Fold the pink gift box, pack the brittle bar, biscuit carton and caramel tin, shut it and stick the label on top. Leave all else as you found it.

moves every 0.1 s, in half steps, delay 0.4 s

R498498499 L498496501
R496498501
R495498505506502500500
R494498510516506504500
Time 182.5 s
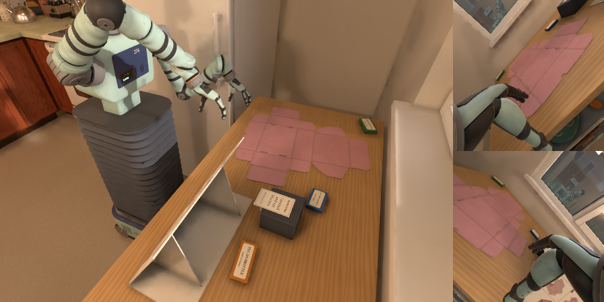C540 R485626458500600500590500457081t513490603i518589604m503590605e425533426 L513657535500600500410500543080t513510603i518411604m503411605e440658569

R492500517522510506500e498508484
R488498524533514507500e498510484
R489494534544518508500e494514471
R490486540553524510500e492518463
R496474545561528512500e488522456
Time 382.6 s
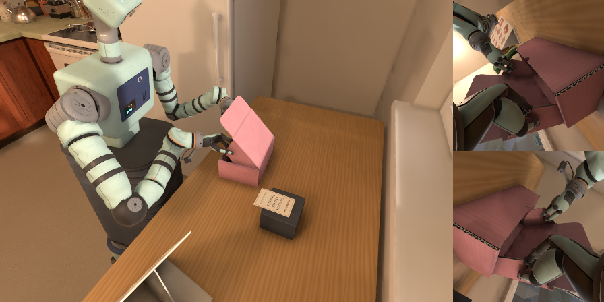C540 R503648429584529454551489585000t510525604i517536603m504539602e431641360 L522648473592528473526507596000t512473603i517464603m503462602e430668534

R454492490500514500500t502496501i501518502m500512503
R470496459500526500500t501501501i500510501m501507502 Lt505467482i497523484
R483498443500532498500t501498501i500508500m500508501
R491498442500530498500t501500500e478514501
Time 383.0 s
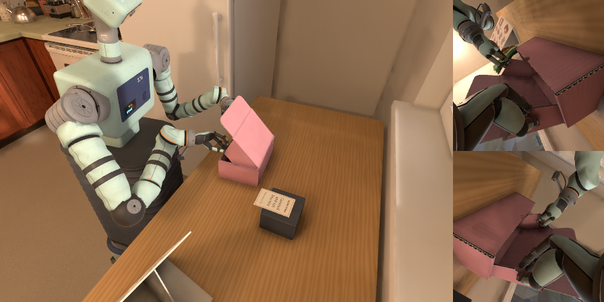C540 R493646433584529454551489585008t511522603i517540604m503544602e427647363 L522648473592528473526507596000t512473603i517464603m503462602e430668534

R496498464500520500500t501500500e525474483
Rt500501500m500502500e569436473
Re583418474
Re581412484
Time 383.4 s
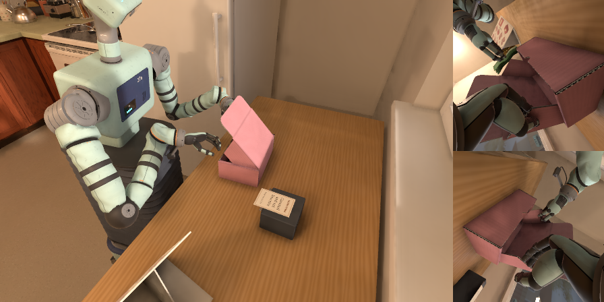C540 R487646423574529439566489575024t512519605i517556605m503556605e420652364 L522647474592528473526507596000t512473603i517464603m503462602e431668534

Re578410495
Re572410505
Re569410515
Re563410525
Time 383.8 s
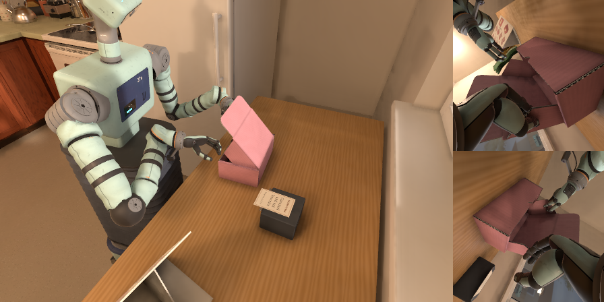C540 R487646420571528435570489571027t513519604i517559605m503559605e436635359 L522648473592528473526507596000t512473603i517464603m503462602e430668534

Re558412533
Re552410544
R499488488512508501500t500494500i500506500m500506500e529432521
R503476470528518503500t500488500i500512500m500512500e495468478
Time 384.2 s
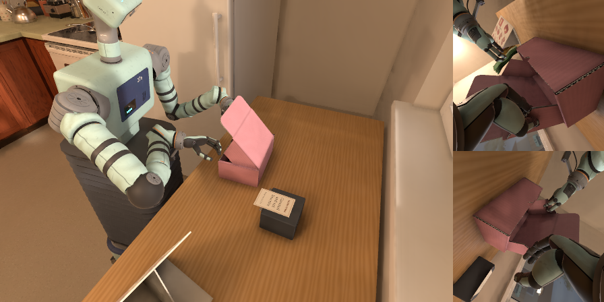C540 R487646420571528435570489571027t513520605i517559605m503559605e452616362 L522648474592528473526507596000t512473603i517464603m503462602e430668534

R504470460540524504500t500484500i500516500m500516500e474488453
R506466460544524504500t500486500i500513500m500513500e468488451
R511460468542524502500e474482459 L498498498
R517456477540524502500t500496500e481480471
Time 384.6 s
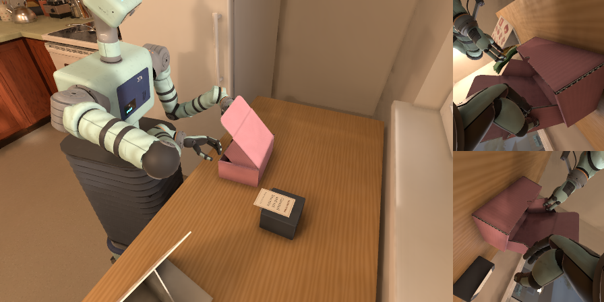C540 R487644418568533434572485567032t513517605i518562605m503562605e457602365 L522648474592528473526507596000t512473603i517464603m503461602e430668534

R521454483542524502500e483476477
R523452483542524502500e485462481
R521452487540524502500e489462486
R520452497542524502500e494472490
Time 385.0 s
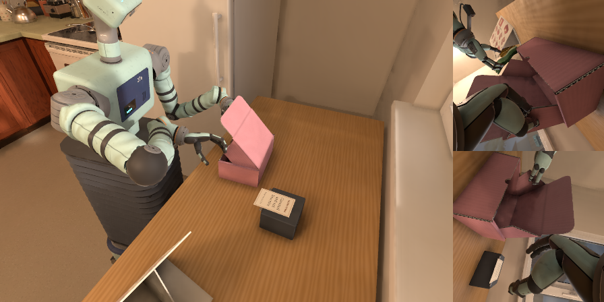C540 R489638410554556437584468545062t513502605i518577606m503577605e451598355 L521648473592528473526507596000t512473603i517464603m503462602e430668534

R520452505542524502500e500476500
R520452509540524502500e504476504
R519452511540524500500e504476506
R519454513542524500500e504474508
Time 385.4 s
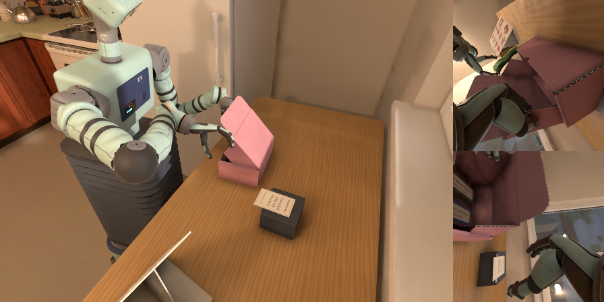C540 R494628408542576450590461516063t512501605i518577606m503577605e449591352 L522648473592528473526507596000t512473603i517464603m503462602e430668534

R519456515542522502500e504476510
R519458517540520502500
R526466541530512501500
R535482575518500497500
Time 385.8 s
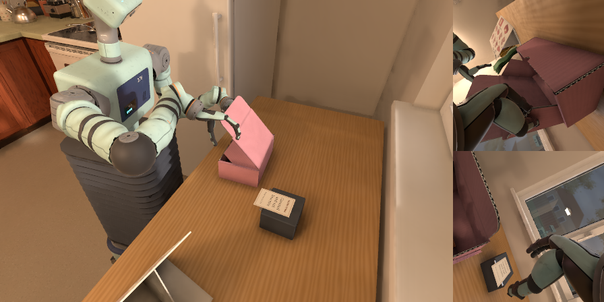C540 R499619411533589470591462486063t512501605i518577606m503577605e450585354 L522648473592528473526507596000t512473603i517464603m503462602e430668534

R540492596510492494500
R539498604510488494500e549532578
R535502605512486493500e541550576
R531506603512484491500
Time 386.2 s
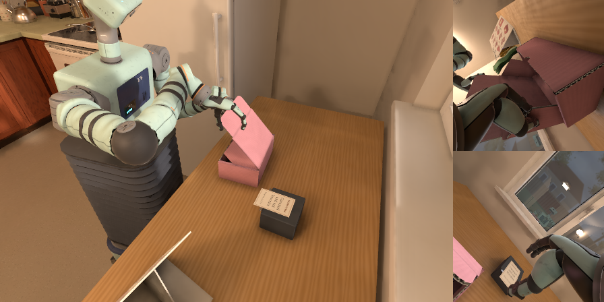C540 R505611419529595491589470466063t512501605i518577606m503577605e455581360 L521648473592528473526507596000t512473603i517464603m503462602e430668534

R529508603514482489500
R529510605516482489500
R519506577512486491500
R507502532 Lt505467482i497523483
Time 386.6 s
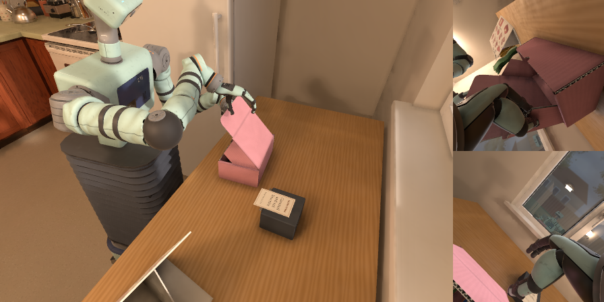C540 R514612442532595501591469471063t512501605i518577606m503577605e464588378 L522648474592528473526507596000t512473603i517464603m503461603e430668534

R498498504
hold
hold
hold
